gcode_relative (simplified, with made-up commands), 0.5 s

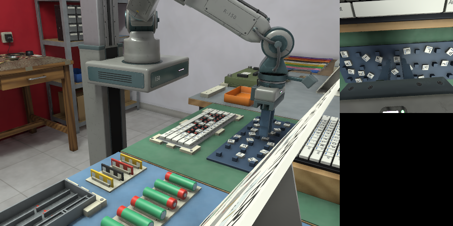R 604 -242 35, 0 1 -100, -8 -100 -1, 24. Base. Camera 712 -972 324, -45 83 -33, 88 48 1

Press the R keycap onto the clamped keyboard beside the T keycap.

G91 G1 X0.5 Y-2.2 Z-11.8
